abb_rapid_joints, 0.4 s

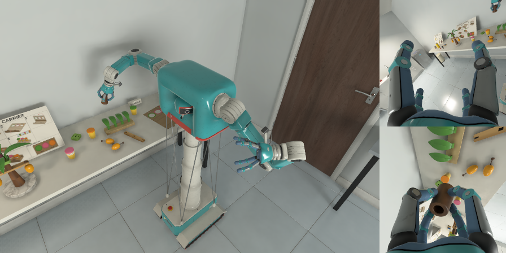R joints -12 86 11 130 62 -93 -14, 322 -527 334, 23 -35 -91, 68 73 -11, 32, tips 0 -22 123, 22 0 123, 0 23 123, -24 0 123. L joints -19 35 80 124 -48 95 -110, 188 468 522, 72 -69 -14, -66 -73 21, 126, tips 0 73 123, 73 0 123, 0 -73 123, -73 0 123. Torso joints 624. Base. Camera 741 807 1163, -51 -58 -64, -76 65 2
T_ROB_R: MoveAbsJ [-11.9,85.6,10.7,129.5,62.0,-92.5,-14.1], vmax, fine, tool0;
T_ROB_R: g_MoveTo 32.2;
T_ROB_R: Set_thumb [0.0,-22.2,122.6];
T_ROB_R: Set_index [21.8,0.0,122.9];
T_ROB_R: Set_middle [0.0,23.4,122.8];
T_ROB_R: Set_ring [-23.6,0.0,122.6];
T_ROB_L: MoveAbsJ [-19.0,35.2,79.8,124.2,-48.1,94.8,-110.4], vmax, fine, tool0;
T_ROB_L: g_MoveTo 126.1;
T_ROB_L: Set_thumb [0.0,72.7,123.1];
T_ROB_L: Set_index [72.8,0.0,123.1];
T_ROB_L: Set_middle [0.0,-72.8,123.1];
T_ROB_L: Set_ring [-72.8,0.0,123.1];
Set_torso [624.5];
Set_base [0.0,0.0,0.0];

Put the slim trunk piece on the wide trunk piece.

T_ROB_R: MoveAbsJ [-13.5,85.4,12.4,130.1,61.9,-92.6,-14.2], vmax, fine, tool0;
T_ROB_R: g_MoveTo 17.6;
T_ROB_R: Set_thumb [0.0,-13.5,119.1];
T_ROB_R: Set_index [7.9,0.0,117.6];
T_ROB_R: Set_middle [0.0,10.4,118.2];
T_ROB_R: Set_ring [-10.8,0.0,117.9];
T_ROB_L: MoveAbsJ [-19.3,35.0,80.5,124.3,-47.5,95.1,-110.5], vmax, fine, tool0;
Set_base [-22.3,0.0,0.0];
